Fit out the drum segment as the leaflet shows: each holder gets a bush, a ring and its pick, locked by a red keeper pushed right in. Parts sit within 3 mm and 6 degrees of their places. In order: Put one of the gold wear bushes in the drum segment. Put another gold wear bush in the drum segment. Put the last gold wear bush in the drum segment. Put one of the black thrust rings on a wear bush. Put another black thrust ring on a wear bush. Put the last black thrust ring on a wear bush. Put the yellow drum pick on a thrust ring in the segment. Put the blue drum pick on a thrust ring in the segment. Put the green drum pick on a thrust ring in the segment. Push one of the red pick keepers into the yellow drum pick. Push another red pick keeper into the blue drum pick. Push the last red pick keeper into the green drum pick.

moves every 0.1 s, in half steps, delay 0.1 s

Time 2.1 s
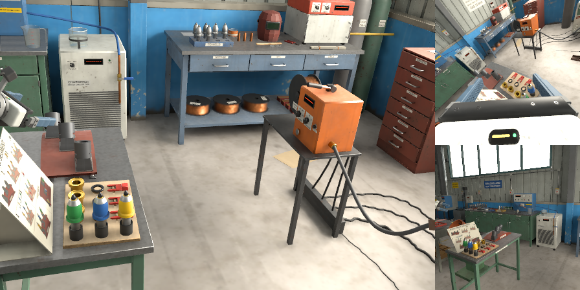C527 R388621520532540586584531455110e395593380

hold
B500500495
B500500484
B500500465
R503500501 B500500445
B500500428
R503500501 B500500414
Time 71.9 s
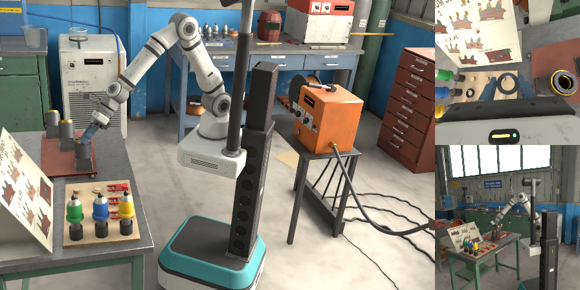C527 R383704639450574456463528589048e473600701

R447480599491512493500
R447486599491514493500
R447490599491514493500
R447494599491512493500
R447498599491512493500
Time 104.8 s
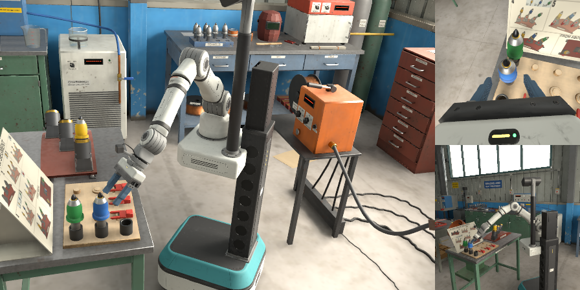C527 R426714559445574461442501582070e486622657

hold
R500500500
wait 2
R489514493500500500496
R476526484
R466538478
R466536478
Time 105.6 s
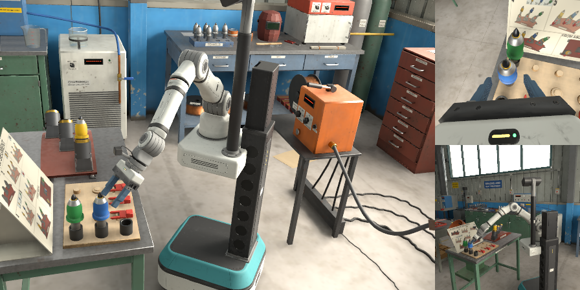C527 R424717558445574461442500582070e485625655

R473530481
R479522484501500502500
R489512490
R496504498
hold
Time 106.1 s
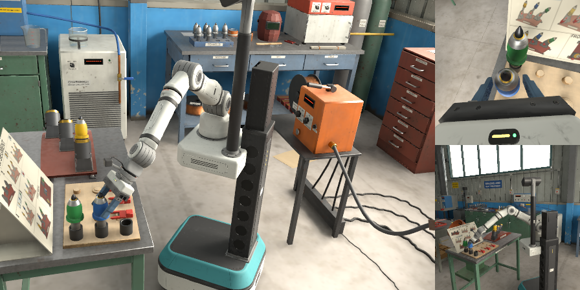C527 R418724553445574461442500582066e481633650

hold
hold
R500500500500500500467
hold
hold
hold
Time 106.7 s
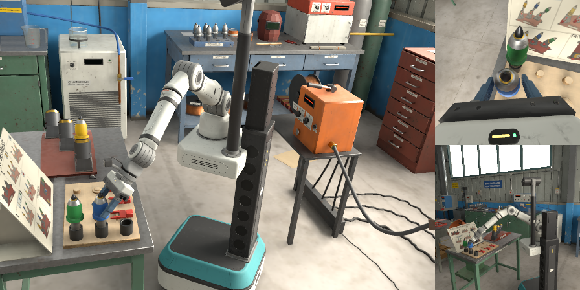C527 R417724553445574461442500582057e481633650

hold
hold
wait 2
R500478500
R500454500
R500424500498500501500
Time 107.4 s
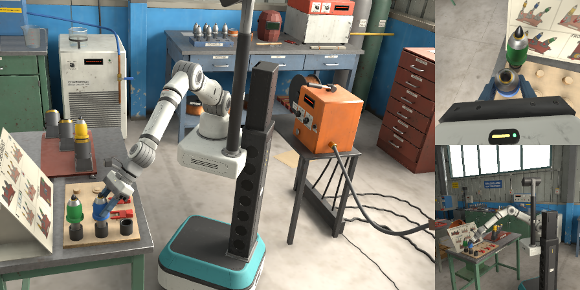C527 R418724553445574462442499582048e481633650

R500406504494500501500
R492398526489500504500
R478404553485500506500
R465416579485502506500
R459434592488502503500
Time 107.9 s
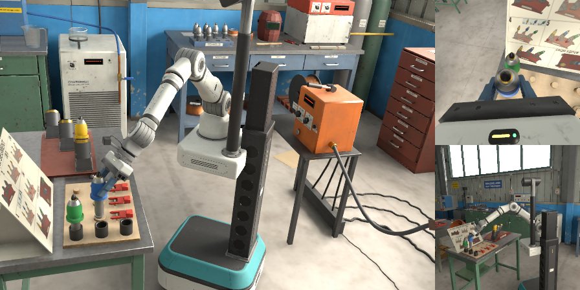C527 R415704558444571457442503582048e482621659

R458448597489504502500
R457450600489506502500
R458450602488506500500
R455450601488506500500
R455454601488506500500
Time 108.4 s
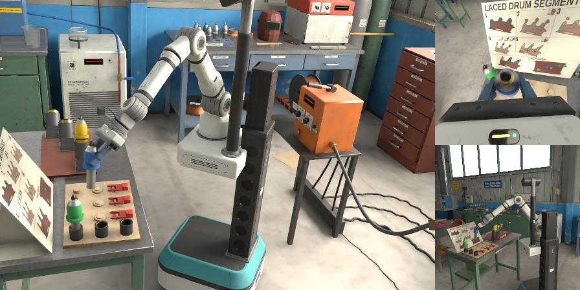C527 R404692582442566452445511583048e482606678

R455454601488508500500
R456456603488508500500
R456456603487508501500
R456458603487508498500
R455458601487508498500
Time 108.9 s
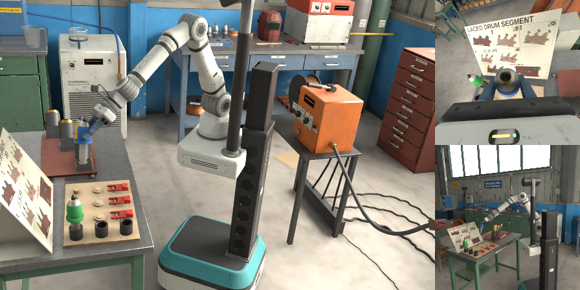C527 R391682608440562449450521584048e482598696

R455460604487510498500
R453462605490510499500
R453464605490510499500
R455466604491510496500
R453468605490510494500
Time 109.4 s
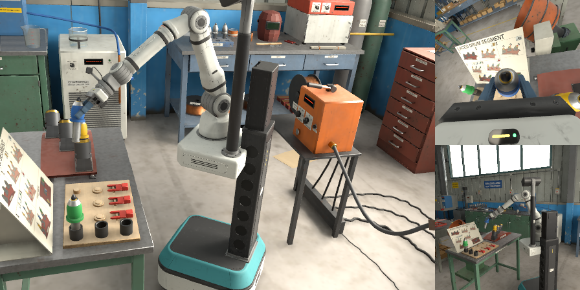C527 R379675635437558448457530585048e484594709

R454470606491510496500
R454474606491510496500
R454478606491512496500
R454484606492512495500
R454490606494510494500
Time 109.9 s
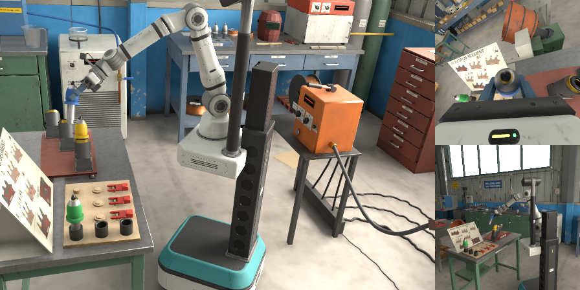C527 R366670662436558449467539586048e483593718

R454496606495510491500
R457502607494510490500
R456508605496510489500
R457516604496510489500
R460528601496508486500
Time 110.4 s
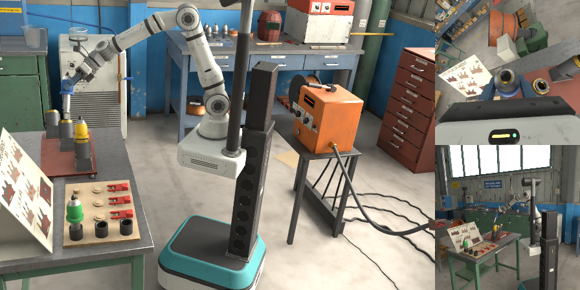C527 R354672689438562452478545587048e475595724

R463536594495508484500
R468542579496506486500
R476542561498506489500
R489536532499504494500
R499526510498502497500
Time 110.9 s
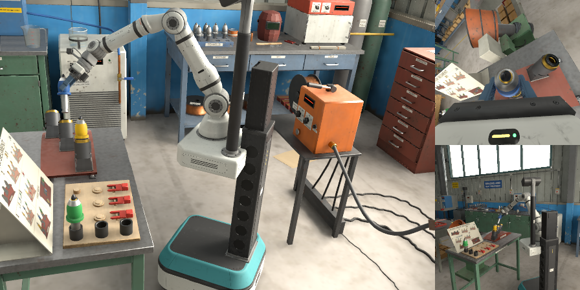C527 R344683711444569455490548587048e461602732

R503510498
hold
R504490500
hold
hold
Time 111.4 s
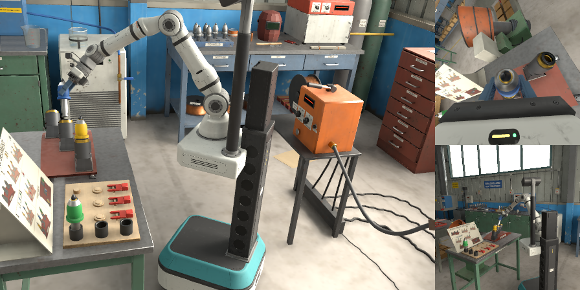C527 R343688712445570455492549587048e458604732

hold
hold
R505488501
hold
hold
R504492500
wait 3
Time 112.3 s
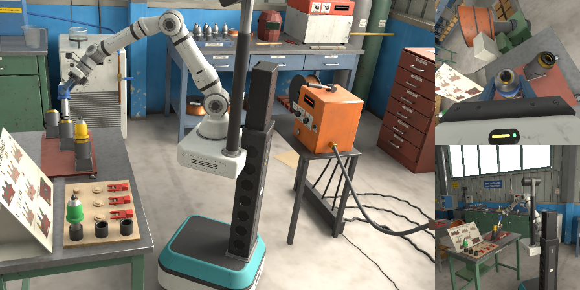C527 R343688712445570455492549587048e459604732

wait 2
R505500497
R507508491
R507512489
R507510489
R508512490
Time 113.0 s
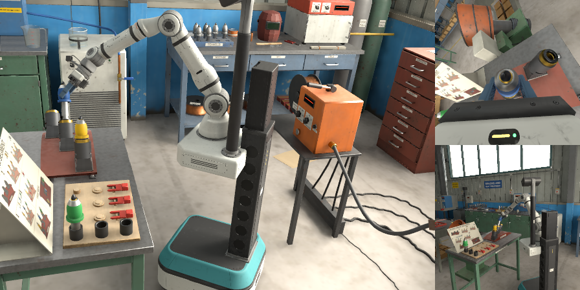C527 R344691710445570455492549587048e458604732

R509516488
R509524483
R512534477498500501500
R512540474
R512540474
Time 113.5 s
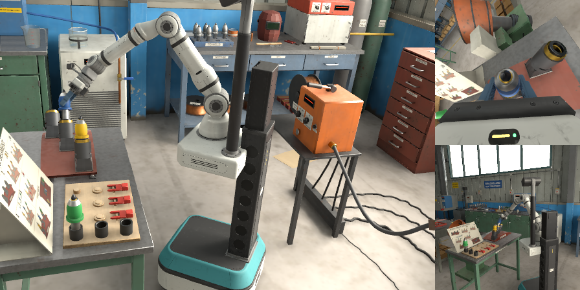C527 R345699706444570455491549587048e456606730

R511530479
R510522485
R507508491
hold
hold
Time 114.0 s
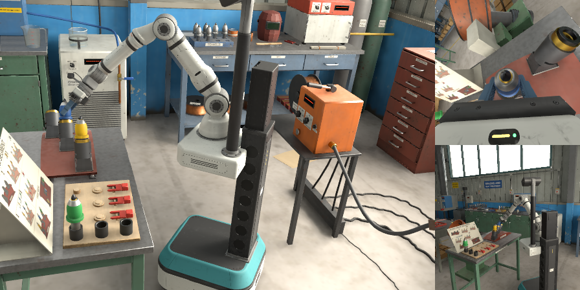C527 R346707702444570455492549587048e453608728

R502500499500500500522
R502498499
R502496499
hold
hold
hold
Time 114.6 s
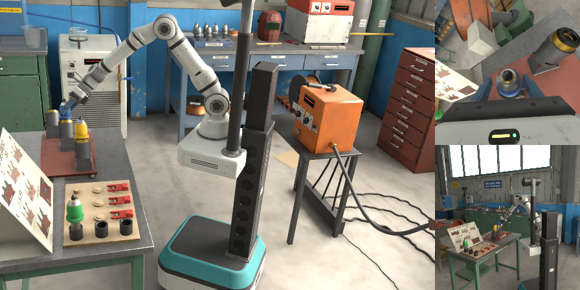C527 R346706701444570455491549587070e453608728

hold
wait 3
R500502500
hold
hold
hold
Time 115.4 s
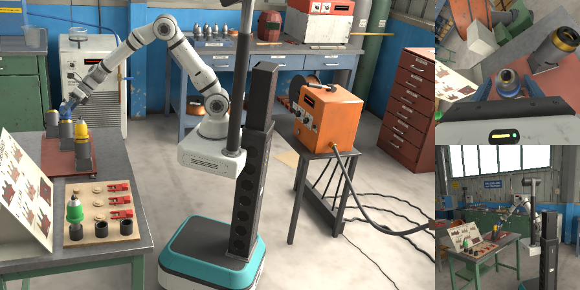C527 R346707702444570455492549587070e453608728

R515486510
R534472517
R555456523502504503500
R569448515506506506500
R578452486509504507500
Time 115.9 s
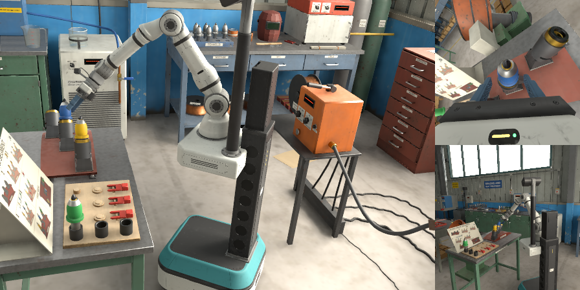C527 R354701705442569457492548587070e459604729

R582462454510500506500
R575476427510494506500
R568484415510490506500
R564490408510488506500
R563490407510486506500
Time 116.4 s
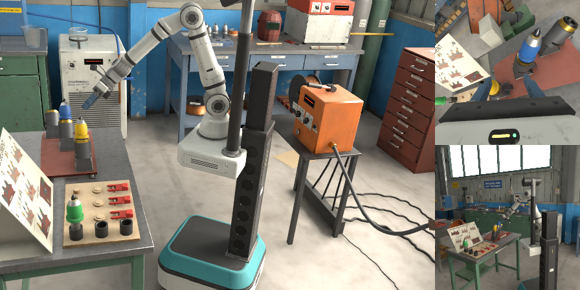C527 R374693690439569461487540591070e479594724

R560492406509486504500
R558492405508486505500
R556496402509484507500
R555496400510482506500
R553498401510482506500
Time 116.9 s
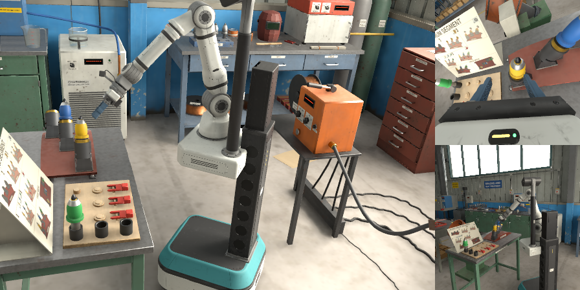C527 R389691666441569459473530591070e490591718

R547500400510484506500
R545502399510484506500
R543504396509484504500
R540506395509484504500
R535508395509486504500
